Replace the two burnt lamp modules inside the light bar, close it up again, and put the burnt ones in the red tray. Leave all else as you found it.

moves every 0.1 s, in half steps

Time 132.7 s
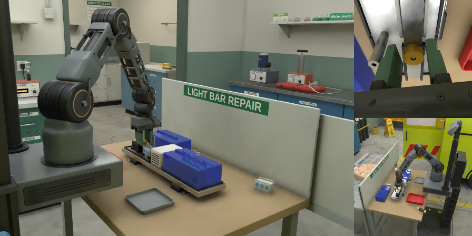C514 R469609586500600500429500429034e447493538

R500500500500608500500
R500500500500568500500
hold
hold
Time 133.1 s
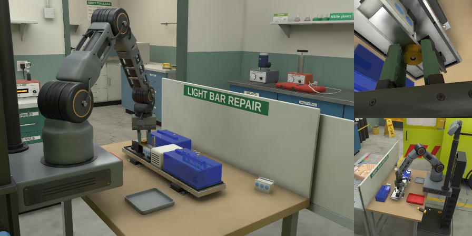C514 R469609586500600500401500484024e447493538

R500500500500500500500
R500500500500500500495
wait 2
R500500500500452500500
R500500500500406500500
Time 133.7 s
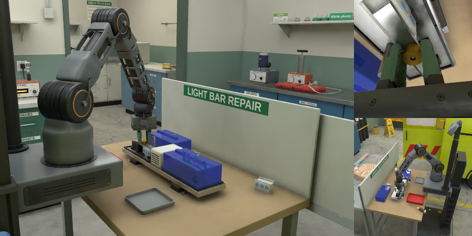C514 R469609586500600500404500471024e447493538

R500500500500388500500
R500500500500386500500
R500500500500386500500
R500500500500386500500
